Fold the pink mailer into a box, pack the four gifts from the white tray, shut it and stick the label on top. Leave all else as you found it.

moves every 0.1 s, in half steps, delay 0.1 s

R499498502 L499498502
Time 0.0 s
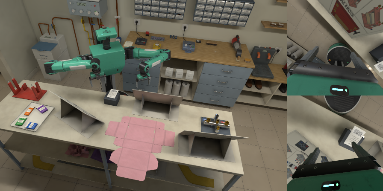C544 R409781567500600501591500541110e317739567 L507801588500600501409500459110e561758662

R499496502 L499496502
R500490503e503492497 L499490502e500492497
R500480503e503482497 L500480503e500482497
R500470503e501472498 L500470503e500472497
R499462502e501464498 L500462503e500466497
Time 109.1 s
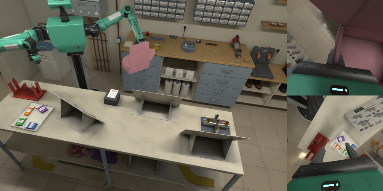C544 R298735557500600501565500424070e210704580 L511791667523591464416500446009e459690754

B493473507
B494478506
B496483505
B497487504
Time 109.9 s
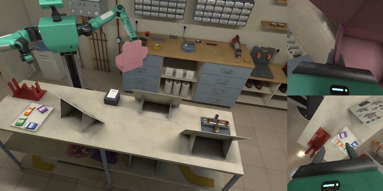C544 R286735556500600501568500426070e198704576 L496791673524591465417500444009e441690758

hold
hold
hold
hold
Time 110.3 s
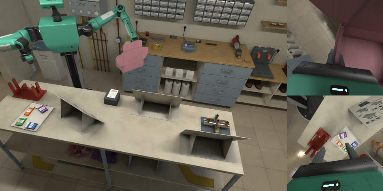C544 R287735557500600501568501426070e198703576 L497791673524591465417500444009e441690758

hold
hold
hold
L469500481500504500500
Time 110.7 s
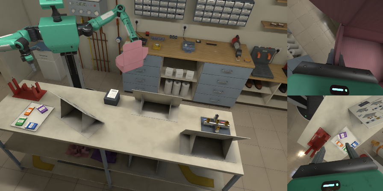C544 R287735556500600501568501426070e198703576 L497791673524591465417500444009e441690758

L439506457500508500500
L418510442500512500500
L411512435499514502500
L408512433499514502500e525528474
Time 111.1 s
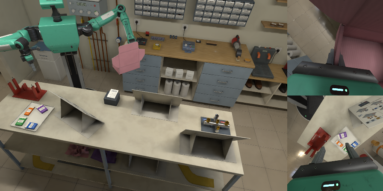C544 R286735556500600501568501426070e198704576 L484793663522591464414500450009e444691754

R497506500500496500524 L405512433499514502500e528536471
R496540489497472500500 L406512434499514502500e530538465
R493578475496448499500 L405512433499514502500e533542460
R492598467496436499500 L406512431499514502500
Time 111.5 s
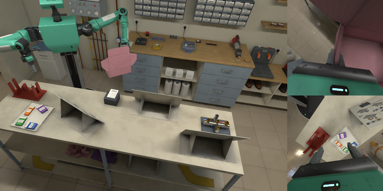C544 R287741555500600499577500437094e197708576 L465797648517591462409500459009e451699747

R491600465494434500500 L406512431499514502500
R492600467494434500500 L405514433499514502500
R494598468493434499500 L405514436500514500500
R494598471493434499500 L406512434500514500500
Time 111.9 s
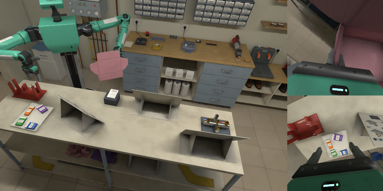C544 R286763547501600496598498481094e195719577 L445800633513591460405500468009e459710733

R494598471494434500500 L405512433499516502500
R494598468494434500500e502532501 L405512433499516502500
R494600468493432499500 L405512433499514502500
R494598468493432499500 L406512434499514502500e505566390
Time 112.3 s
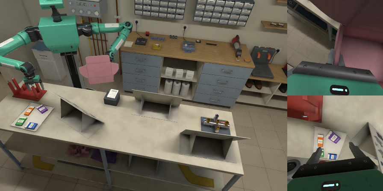C544 R285785539504600494595498530094e195727577 L426803617509591459402500479009e464724714

R494596471494434500500 L406514434500514500500
R495592472494438500500 L408512433498514499500
R495582475494446500500 L406512434499514502500
R496548486496468499500 L406512434499514502500
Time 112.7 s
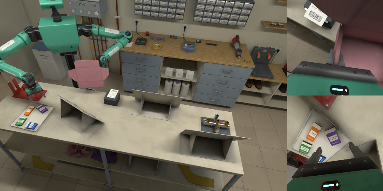C544 R284804533508599493574499567094e197733577 L409806604506591458401500488009e464734696

R497514497498488499500 L408514435499514502500
L412520434499514502500e459546392
R500496503 L419528432499514502500
L443546437
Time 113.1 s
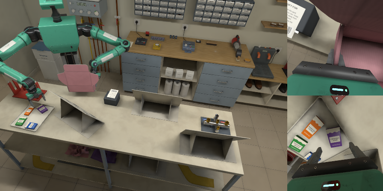C544 R284810531510599493564500577094e197735577 L387811587500591458400500499009e455748668

L470564450499504502500
L489562470
L498552490
L503534500
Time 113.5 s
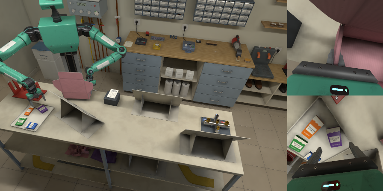C544 R284810531510599493564500577094e197735577 L381823577499591458400500502009e450755661

L502522504
hold
L500504503
hold
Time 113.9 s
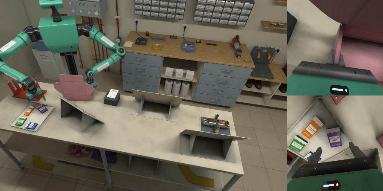C544 R284810531510599493564500577094e197735577 L381828577498591458400499502009e449757661

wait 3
R502498501
R506496500
hold
R502498501
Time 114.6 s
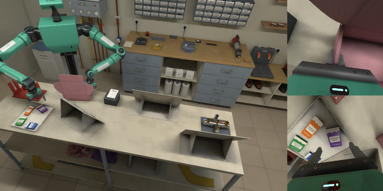C544 R285810531510599493564500577094e198735577 L381828577498591458400499502009e449757661

hold
hold
R509528492500496500479
R519556485500494500500
R517566486
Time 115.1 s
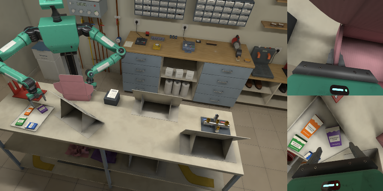C544 R286814530510599493562499578077e201738576 L381828577498591458400499502009e449757661

R509560492499498502500
R504548498
R500536503
R499518502
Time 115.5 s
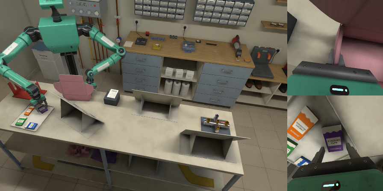C544 R288826528509599493561500579073e205743576 L381828577498591458400499502009e449757661

hold
hold
R500498503500500500476
hold
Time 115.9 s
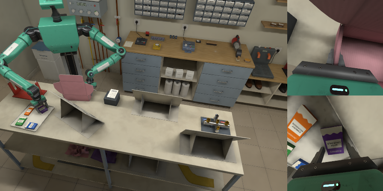C544 R288828528509599493561500579073e205744576 L381828577498591458400499502009e449757661

hold
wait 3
R502496501
R502486501
R500472500
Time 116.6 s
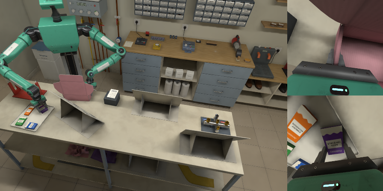C544 R288827528509599493561500579057e205743576 L381828577498591458400499502009e449757661

R499452502
R499442502
R499458502
R500484503
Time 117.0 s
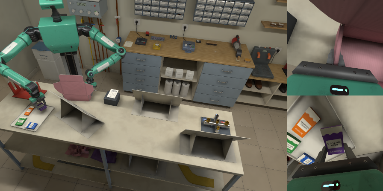C544 R288818528509599493561500579057e203739575 L381828577498591458400499502009e449757661

R502496501
hold
R500492503498502499500 L500502503498498499515
R501462517498518499500 L500494506
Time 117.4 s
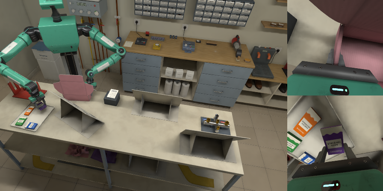C544 R288817528509599493562500579057e203739575 L381828577499591458400500502021e449757661

R500432537500538500500 L501478514
R499434577500552500500 L502450528e518472513
R501454615500560500500 L502426544
R502466632500562500500 L502416549
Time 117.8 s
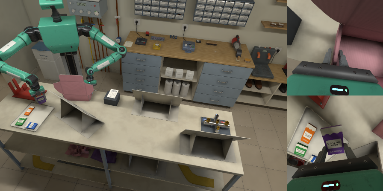C544 R288806540507599490582500557057e199735577 L381821581499591458400500501024e451754663

R505474637501562498500e486504509 L507420546500502500476
R513486637501560498500e503508500 L536430532500504500500
R529496631501558498500e528524490 L562444514497510503500
R565500605501544498500e572536470 L556460493492532509500
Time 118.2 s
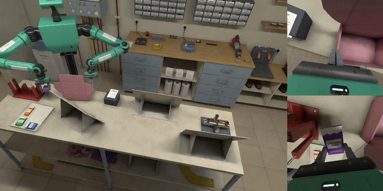C544 R290802572502599487599500510057e197737578 L388803589497590457400499505000e459743674

R601504570502528501500e610538453 L534470474487554515500
R624504531502514501500 L522476463484564515500
R629504507 L518476458483564517500
R627502494 L516476461483564517500
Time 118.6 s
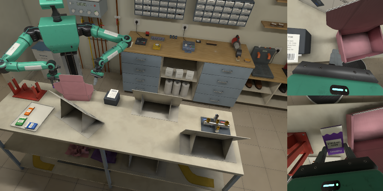C544 R314803581499599488600501497057e223744570 L394798582467583455412491547000e462735683

R623500490 L516472463481562515500
R618516489 L515472465481562515500
R610542487 L515474465483566517500
R576572486 L513474464481568518500
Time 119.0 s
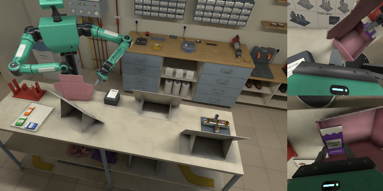C544 R340807579499599488600501496057e249747568 L399793574439572467445491583000e461738679

R533596489500498497500 L515474465481568518500
R502596494 L513472467480568517500
R493576496 L511474467480566517500e455524400
R493546499 L501488450487548512500e447514393
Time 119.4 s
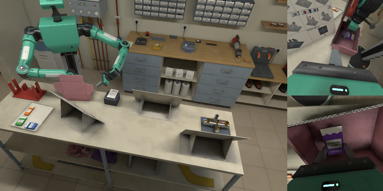C544 R345824578499599488600500497057e254754571 L403788567421561490486499599000e457743668

R497524500 L489504427493524505500e439512391
R499510502 L459512440497508500500e451512420
L429512475
L438508499
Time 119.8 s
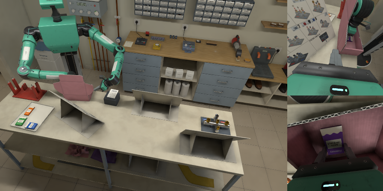C544 R345828577499599488600500497057e254757572 L396789555418557501503504600000e446747647

L472502502
hold
hold
L500500521
